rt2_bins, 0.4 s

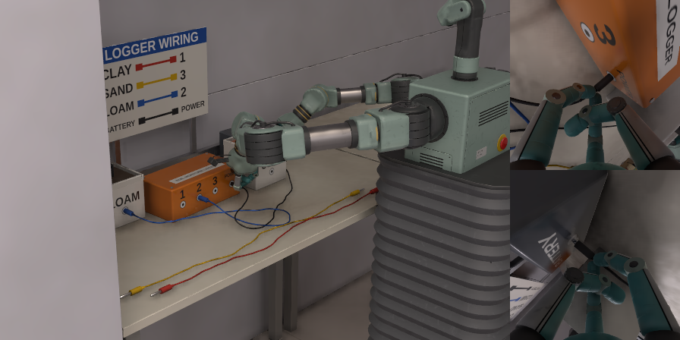R 691 34 902, 38 61 -70, -92 20 -33, 12, tips 0 28 103, 8 2 143, -6 1 143. L 548 303 907, 41 -26 -88, 91 6 41, 13, tips 0 -28 100, 5 -5 143, -8 -4 144. Base. Camera -1009 1860 1821, 64 -67 -37, -72 -69 0

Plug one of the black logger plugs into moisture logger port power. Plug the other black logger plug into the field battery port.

0 128 128 128 128 128 128 255 128 128 128 128 128 128 128 128 128 123 127 125 129 130 127 234 128 128 128 129 128 129 127 126 130 128 128 128
